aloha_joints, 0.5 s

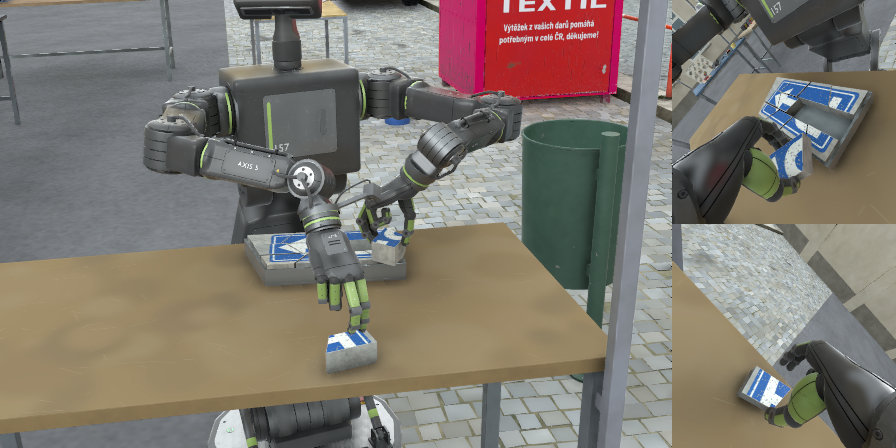R joints 95 22 -100 67 68 -59 53, 669 -110 87, 0 -1 -100, 100 3 0, 66, tips 15 6 125, 24 87 126, 7 87 126, -10 40 66, -21 40 59. L joints 88 29 -85 84 124 -86 -79, 434 65 104, 0 0 -100, 69 73 0, 46, tips 15 -16 124, 23 -77 125, 5 -77 125, -11 -43 56, -22 -42 51. Torso joints 383. Base. Camera 1790 -510 705, -88 30 -36, 34 94 -3
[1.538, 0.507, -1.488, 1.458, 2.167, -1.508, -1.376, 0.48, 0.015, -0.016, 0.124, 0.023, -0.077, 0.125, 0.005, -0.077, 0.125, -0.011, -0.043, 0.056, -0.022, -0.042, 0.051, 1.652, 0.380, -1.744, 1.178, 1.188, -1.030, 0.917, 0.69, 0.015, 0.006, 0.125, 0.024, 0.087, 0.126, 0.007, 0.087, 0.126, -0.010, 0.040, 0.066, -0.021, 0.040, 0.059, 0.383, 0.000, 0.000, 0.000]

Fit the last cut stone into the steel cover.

[1.523, 0.326, -1.495, 1.589, 2.172, -1.746, -1.689, 0.33, 0.017, -0.045, 0.117, 0.022, -0.062, 0.122, 0.005, -0.062, 0.121, -0.011, -0.044, 0.055, -0.022, -0.042, 0.051, 1.643, 0.380, -1.748, 1.177, 1.179, -1.021, 0.924, 0.69, 0.015, 0.006, 0.125, 0.024, 0.087, 0.126, 0.007, 0.087, 0.126, -0.010, 0.040, 0.066, -0.022, 0.040, 0.059, 0.389, 0.000, 0.000, 0.000]
